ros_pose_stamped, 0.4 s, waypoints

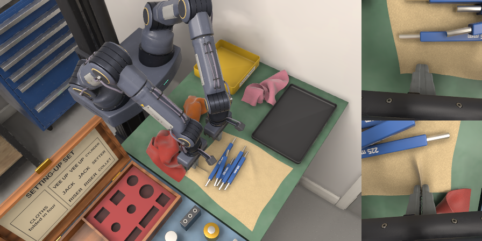R 514 -179 13, 0 0 -100, 0 -100 0, 2. L 520 -36 15, 0 0 -100, 0 -100 0, 0. Camera 889 -548 1091, -41 38 -83, 78 62 -10
right_pose: {position: {x: 0.5140, y: -0.1789, z: 0.0133}, orientation: {x: -1.000, y: -0.002, z: 0.001, w: 0.000}}
right_gripper: {position: 0.0020}
left_pose: {position: {x: 0.5198, y: -0.0357, z: 0.0153}, orientation: {x: -1.000, y: 0.000, z: 0.000, w: 0.002}}
left_gripper: {position: 0.0000}

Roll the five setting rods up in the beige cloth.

right_pose: {position: {x: 0.5139, y: -0.1790, z: 0.0126}, orientation: {x: -1.000, y: -0.002, z: 0.001, w: 0.001}}
right_gripper: {position: 0.0000}
left_pose: {position: {x: 0.5202, y: -0.0326, z: 0.0269}, orientation: {x: -1.000, y: 0.000, z: 0.000, w: 0.001}}
left_gripper: {position: 0.0300}
